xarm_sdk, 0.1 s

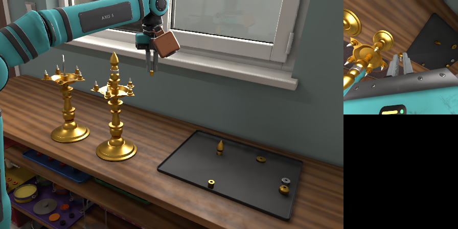R 521 -384 330, 0 -2 -100, 38 -93 1, 13. Base. Camera -474 -572 622, 90 9 -42, 13 -99 6
arm.set_servo_cartesian([520.7, -384.3, 330.4, 179.2, 0.4, 22.1])
arm.set_gripper_position(97)
base.move(0.0, 0.0, 0.0)

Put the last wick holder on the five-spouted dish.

arm.set_servo_cartesian([524.1, -312.0, 346.1, 179.5, 0.2, 22.2])
arm.set_gripper_position(0)
base.move(0.0, 0.1, 0.0)
